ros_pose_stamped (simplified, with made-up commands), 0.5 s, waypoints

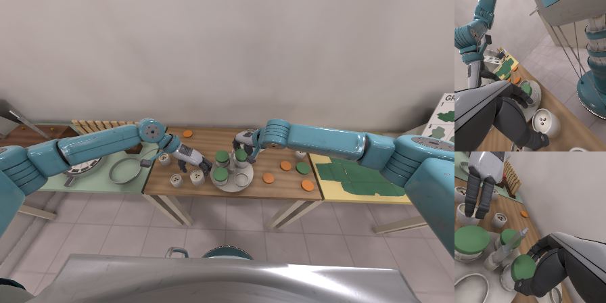R 502 -46 871, 0 0 -100, 79 61 0, 50, tips 15 14 124, 21 80 126, 4 79 125. L 419 135 860, 0 0 -100, 7 100 0, 67, tips 15 -5 124, 21 -87 126, 4 -87 125. Base. Head 2 53. Camera 136 3 1372, 60 2 -80, 4 -100 0
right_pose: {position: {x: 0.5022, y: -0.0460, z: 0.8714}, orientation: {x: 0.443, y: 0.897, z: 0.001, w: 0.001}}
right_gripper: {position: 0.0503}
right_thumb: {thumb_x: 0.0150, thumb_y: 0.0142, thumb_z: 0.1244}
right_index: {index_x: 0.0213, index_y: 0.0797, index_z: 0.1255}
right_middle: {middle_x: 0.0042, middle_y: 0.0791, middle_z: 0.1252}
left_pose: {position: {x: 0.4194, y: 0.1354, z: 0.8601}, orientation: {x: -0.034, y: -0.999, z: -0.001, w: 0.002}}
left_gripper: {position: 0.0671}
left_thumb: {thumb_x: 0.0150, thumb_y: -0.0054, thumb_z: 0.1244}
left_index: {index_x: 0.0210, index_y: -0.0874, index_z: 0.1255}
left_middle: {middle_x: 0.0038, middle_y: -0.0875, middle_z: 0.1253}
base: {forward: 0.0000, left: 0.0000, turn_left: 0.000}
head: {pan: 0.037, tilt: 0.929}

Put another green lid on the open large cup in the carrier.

right_pose: {position: {x: 0.5021, y: -0.0459, z: 0.8708}, orientation: {x: 0.447, y: 0.895, z: 0.001, w: 0.001}}
right_gripper: {position: 0.0355}
right_thumb: {thumb_x: 0.0192, thumb_y: 0.0584, thumb_z: 0.1100}
right_index: {index_x: 0.0201, index_y: 0.0496, index_z: 0.1182}
right_middle: {middle_x: 0.0048, middle_y: 0.0630, middle_z: 0.1212}
left_pose: {position: {x: 0.4186, y: 0.1354, z: 0.8558}, orientation: {x: -0.032, y: -0.999, z: 0.000, w: 0.001}}
left_gripper: {position: 0.0673}
left_thumb: {thumb_x: 0.0152, thumb_y: -0.0051, thumb_z: 0.1244}
left_index: {index_x: 0.0209, index_y: -0.0876, index_z: 0.1255}
left_middle: {middle_x: 0.0038, middle_y: -0.0877, middle_z: 0.1253}
